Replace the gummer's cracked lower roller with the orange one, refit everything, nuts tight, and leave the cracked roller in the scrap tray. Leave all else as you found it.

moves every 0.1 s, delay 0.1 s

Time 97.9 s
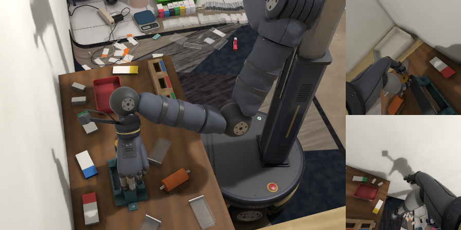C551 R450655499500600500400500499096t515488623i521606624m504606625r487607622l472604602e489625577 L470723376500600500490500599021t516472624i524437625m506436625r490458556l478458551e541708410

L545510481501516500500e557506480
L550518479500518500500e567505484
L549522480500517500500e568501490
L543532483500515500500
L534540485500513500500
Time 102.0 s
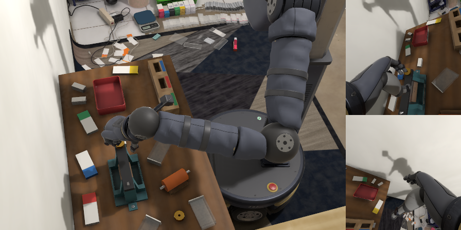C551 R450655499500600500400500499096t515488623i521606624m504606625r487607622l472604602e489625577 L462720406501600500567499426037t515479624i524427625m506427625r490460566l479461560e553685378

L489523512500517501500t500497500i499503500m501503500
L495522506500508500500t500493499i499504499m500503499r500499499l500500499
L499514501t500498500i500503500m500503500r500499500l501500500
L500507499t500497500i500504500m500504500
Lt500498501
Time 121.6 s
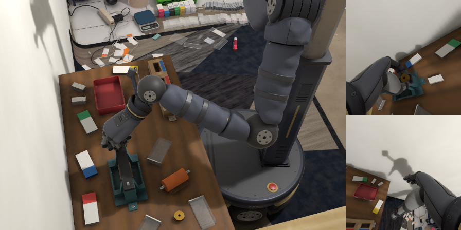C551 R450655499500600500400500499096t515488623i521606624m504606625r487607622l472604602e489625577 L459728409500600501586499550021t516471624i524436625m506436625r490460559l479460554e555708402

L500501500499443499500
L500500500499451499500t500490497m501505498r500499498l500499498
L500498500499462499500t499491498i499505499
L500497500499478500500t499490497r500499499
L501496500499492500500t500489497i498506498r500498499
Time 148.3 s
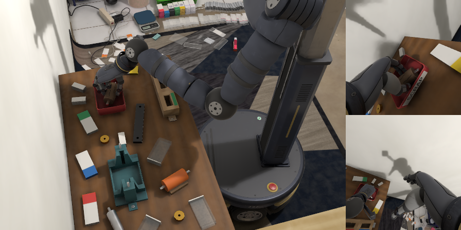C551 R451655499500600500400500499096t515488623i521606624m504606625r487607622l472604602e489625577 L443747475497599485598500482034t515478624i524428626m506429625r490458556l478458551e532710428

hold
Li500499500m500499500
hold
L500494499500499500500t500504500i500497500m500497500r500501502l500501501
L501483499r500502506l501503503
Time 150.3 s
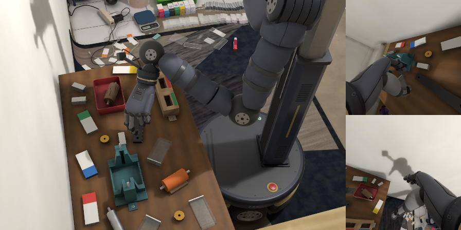C551 R450655499500600500400500499096t515488623i521606624m504606625r487607622l472604602e489625577 L475732426513599496539499592046t515484624i524423626m506423626r490460566l479460560e551718434

L526506461499470499500e502504535
L526506461499469499500e496500529
L525506461499469499500e490498523
L525506461499470499500e485496518
L525506462499470499500e482495512
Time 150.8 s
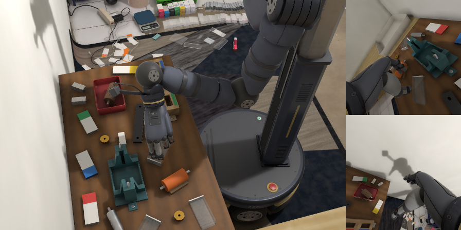C551 R450655499500600500400500499096t515488623i521606624m504606625r487607622l472604602e489625577 L487734407514599503488499599046t515484624i524423626m506423626r490459566l479460560e550718447

L523506466499473499500e481494506
L519507471500477499500e483494501
L513508480500484499500
L507508490499492500500
L503507496499497500500
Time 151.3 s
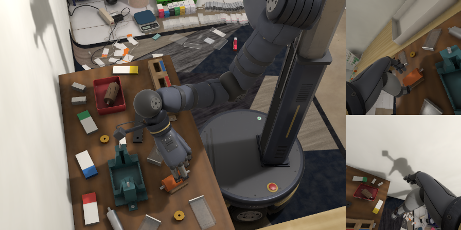C551 R450655499500600500400500499096t515488623i521606624m504606625r487607622l472604602e489625577 L498737390512599509446499584046t515484624i524423626m506423626r490459566l479460560e542716450

hold
hold
hold
L498512500e504502493
L497522499499499500500t500497500i500503500m500503500e507503489
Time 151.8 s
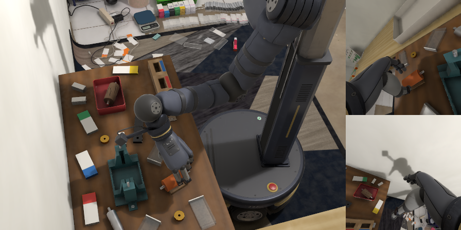C551 R450655499500600500400500499096t515488623i521606624m504606625r487607622l472604602e489625577 L498740390512599509444499583046t515484624i524423626m506423626r490460566l479460560e543716449

L498521499t500494499m500503499l500500499e507503490
L500515500500499500500t500497500m500502500l500501500e505502493
L500508500t500494499i499504499m500503499r500500499l500500499
L500503500t500501500i500500499m500501500r500501500l500500501
hold
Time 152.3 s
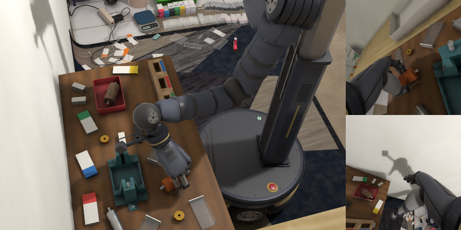C551 R450655499500600500400500499096t515488623i521606624m504606625r487607622l472604602e489625577 L498747389512599508442500582036t515478624i523427625m506427625r490460566l479461559e546717446

Lt500498500i500503500m500503500r500500501
Li500503500m500504500
Li500503500m500504500
Lt500501500i500499500m500499500
Lt500493499i500503500m500503499r500500498l501500498
Lt501485497i499506499m500507498r500500497
Lt501481495i499509498m499510497r500500497l501500497
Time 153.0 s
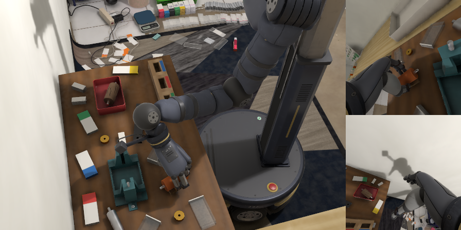C551 R450655499500600500400500499096t515488623i521606624m504606625r487607622l472604602e489625577 L498747389512599508442500582032t515476624i524429625m507429625r490460565l479461559e546717446

Lr500500497
Lt501482495i499510498m499510497r500500497l501500497
Lm500510497r500500497
Lr500500497l500500498
L500500500r500500497l500500498
L500493500
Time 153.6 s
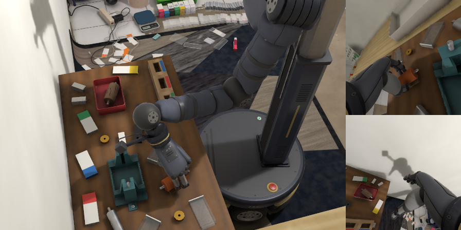C551 R450655499500600500400500499096t515488623i521606624m504606625r487607622l472604602e489625577 L498747389512599508442500582031t515475624i523430625m506430625r490460561l479461555e546717446

L499484500500502500500r500499498l500499498e494498501
L495479500500508500500e495498500
L489477502500517500500
L482481503500528500500r500499499l500499498
L476486503500537500500
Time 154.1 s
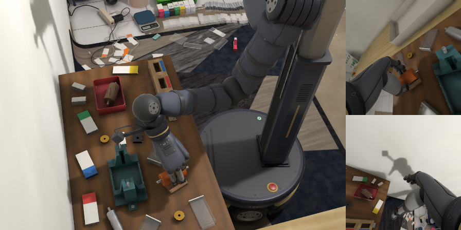C551 R450655499500600500400500499096t515488623i521606624m504606625r487607622l472604602e489625577 L495738390513599507454500589031t515475624i524430625m506430625r490459558l479460553e545717445

L474489503500541500500e515504480
L474489504500542500500r499499499e516503473
L474489504500542501500e513501474
L473488503500542501500e512497466
L474488504501542501500e511494458
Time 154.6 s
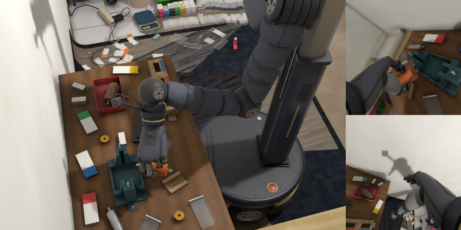C551 R450655499500600500400500499096t515488623i521606624m504606625r487607622l472604602e489625577 L482731391515599496527500596031t515475624i524430625m506430625r490458556l478459551e552718435

L475489504501542500500e508492461
L474489504501542501500e503491466
L475490503501540501500
L479496502501534501500
L484503502501527501500
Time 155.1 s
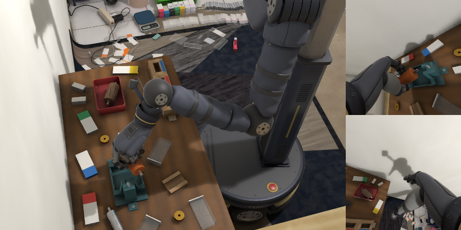C551 R450655499500600500400500499096t515488623i521606624m504606625r487607622l472604602e489625577 L467725393508599487587499549031t515475624i524430625m506430625r490458556l478459551e556714416

L491507501500515501500
L496508500500506501500
L499506500
hold
hold
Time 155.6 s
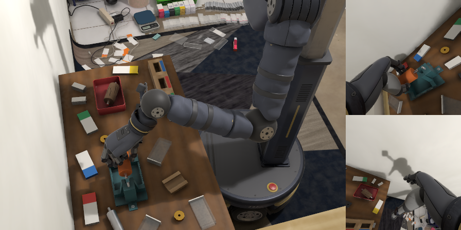C551 R450655499500600500400500499096t515488623i521606624m504606625r487607622l472604602e489625577 L462727393504599486597500524031t515475624i524430625m506430625r490458556l478459551e557712411

hold
L500508501501498500500
L499516502
L500523501500499500500
L500526500
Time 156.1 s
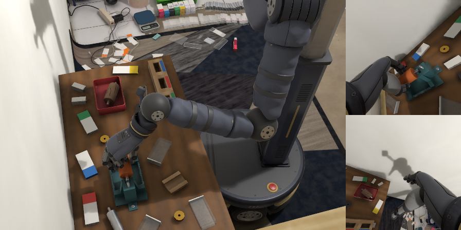C551 R450655499500600500400500499096t515488623i521606624m504606625r487607622l472604602e489625577 L462733394504599487597500526031t515475624i524430625m506430625r490458556l478459551e558713413

L500528501
L500527501
L500519500
L500511500
L500506500
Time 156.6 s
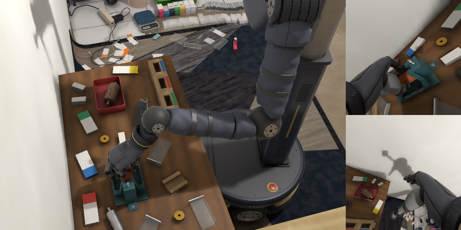C551 R450655499500600500400500499096t515488623i521606624m504606625r487607622l472604602e489625577 L462745394504599487597500526031t515475624i524430625m506430625r490458556l478459551e561715415

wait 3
Lt501491498i500505499m500505499
Lt500499500i500500501m500501500
Lt500501500i500498500m500498500
Lt500502500i500497500m500497500
Lt500502500
hold
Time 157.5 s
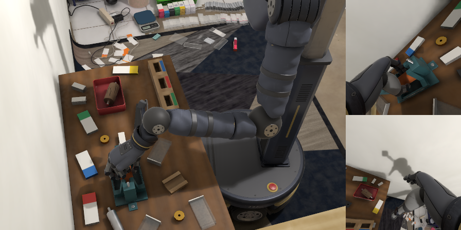C551 R451655499500600500400500499096t515488623i521606624m504606625r487607622l472604602e489625577 L462745394504599486597500526035t515478624i524428625m506428625r490458556l478459551e561715415

L500495500i500501500
L500485500t500501500i499500500r500501504l500500503
L500471498500499500500t500501500i500499500l500501503
L499459493501498500500i500499500m500499500r500501507l501502506
L498455483502497501500t500497500i500502500m500501500r500501507l501502506
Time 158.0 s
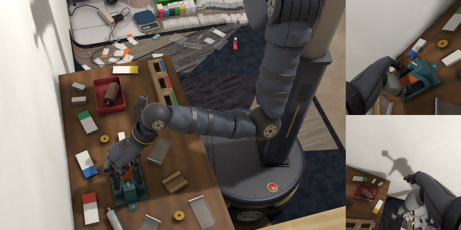C551 R450655499500600500400500499096t515488623i521606624m504606625r487607622l472604602e489625577 L462736393504599487596500527038t515479624i523426625m507427625r490459560l478459554e558713412

L497460471503495501500t501492499i500505499m500504499r500500503l501501504
L495469460504492501500t500498500i500501500m500502500r500500502l500500502
L494481452505490502500t500502500l500500501
L494495450506490502500
L494508450505490502500
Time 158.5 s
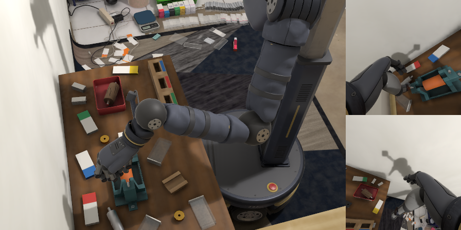C551 R450655499500600500400500499096t515488623i521606624m504606625r487607622l472604602e489625577 L460719376503600493592500538033t515476624i524428625m507429625r490460565l478461559e550708405

L495524458504492502500
L497540472502495502500
L498545485500497501500
L499542495500498501500
L500531500
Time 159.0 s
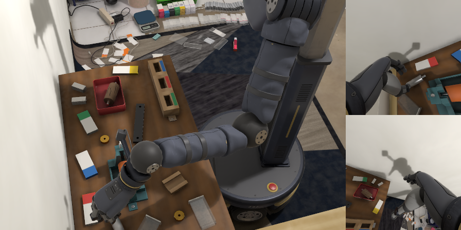C551 R450655499500600500400500499096t515488623i521606624m504606625r487607622l472604602e489625577 L458735357500600501587499550035t515478624i524428625m507428625r490460566l478461559e548706403

L501519501499500500500
L501510501
hold
hold
hold
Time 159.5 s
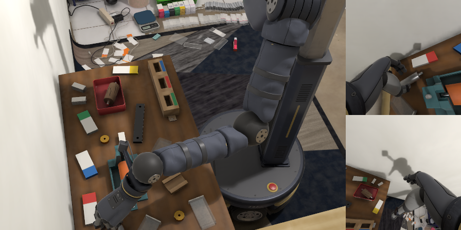C551 R450655499500600500400500499096t515488623i521606624m504606625r487607622l472604602e489625577 L458742357500600500587500550035t515478624i524428625m507428625r490460566l478461559e549707405

L501511501500501500500
L502521502500502500500t500497500i500503500m500503500
L501522502t500496500i500502500m500502500
L500515501t500498500i500503500m500502500
L500508500t500496499i500503499m500503499
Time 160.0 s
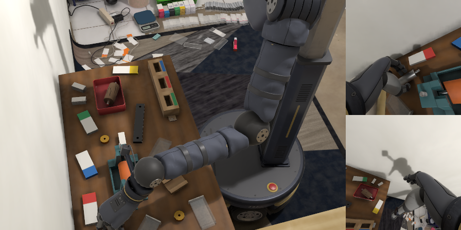C551 R450655499500600500400500499096t515488623i521606624m504606625r487607622l472604602e489625577 L458748358500600500588500548031t515476624i524430625m507430625r490460566l478461559e550708406

Lt501489498i499506499m500506498r500500497l501499498
Lt501485496i499507498m499508497
Lt501485496i499507498r500500497l501499497
Lm500507498r500500497
Lt501486496i499508498m500509498l500500498
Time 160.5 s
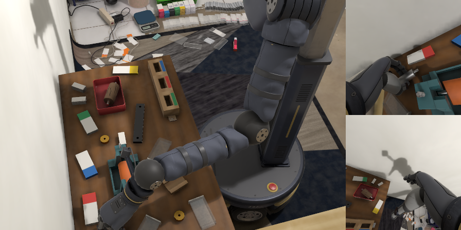C551 R450655499500600500400500499096t515488623i521606624m504606625r487607622l472604602e489625577 L458750358500600500588500548022t515470623i523433624m506434624r490460563l479460557e550709406

Lt501485496r500500497l500500498
Ll500500498
Li500508498r500499497l500499498
hold
L500499500t501484495r500499498l500499498
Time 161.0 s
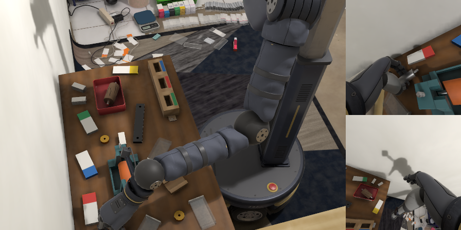C551 R450655499500600500400500499096t515488623i521606624m504606625r487607622l472604602e489625577 L458750358500600500588500548021t515471623i523434624m506434625r490460559l478460554e550708406

L500490500
L500477500
L501460503500501501500t501483495i499509498m500510496r500499499l500499499
L502449509500502501500
L503450520500504500500
